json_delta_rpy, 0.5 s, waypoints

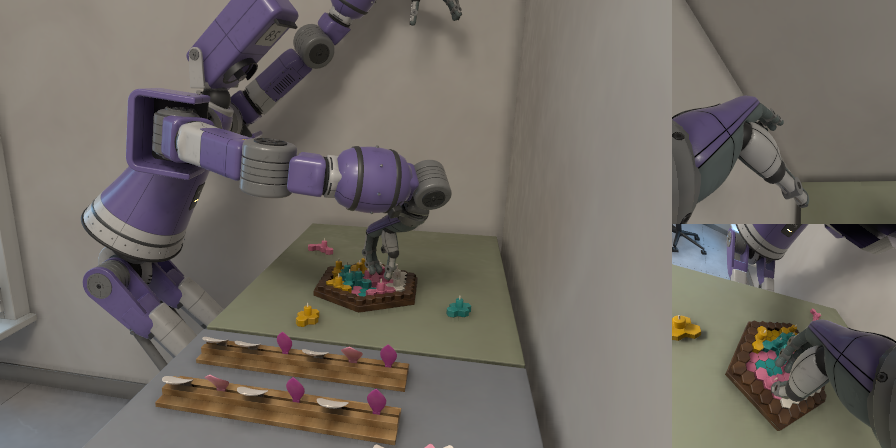R 518 -271 872, 0 1 -100, -65 76 1, 22, tips 15 28 125, 24 66 125, 6 65 125, -10 40 65. L 634 136 1399, 22 -21 -95, -96 -22 -17, 96, tips 15 12 123, 21 -106 124, 4 -106 125, -13 -107 122. Base. Camera 507 -1271 1251, -8 96 -27, 100 9 1

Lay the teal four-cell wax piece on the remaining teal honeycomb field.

{"right": {"position": {"x": 55.5, "y": -12.5, "z": 5.6}, "rotation": {"roll": -0.5, "pitch": 0.0, "yaw": -33.7}, "thumb": {"thumb_x": 0.1, "thumb_y": -0.2, "thumb_z": 0.0}, "index": {"index_x": 0.0, "index_y": -0.3, "index_z": 0.0}, "middle": {"middle_x": 0.0, "middle_y": -0.1, "middle_z": 0.0}, "ring": {"ring_x": 0.0, "ring_y": 0.0, "ring_z": -0.1}}, "left": {"position": {"x": -0.1, "y": 0.1, "z": 0.1}}}
